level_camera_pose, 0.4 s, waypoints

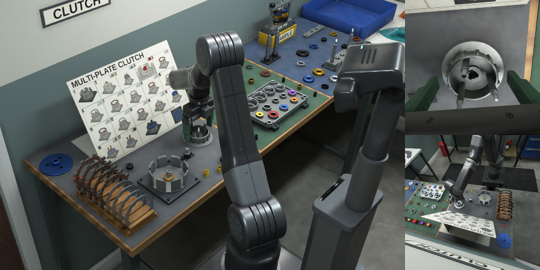R 10 1046 1356, 0 100 0, 69 0 72, 104. Base. Camera 1945, 1 62 79, 100 -2 0
R503762589500600500569500572104 B500500500

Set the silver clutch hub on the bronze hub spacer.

R503764589500600500569500572104
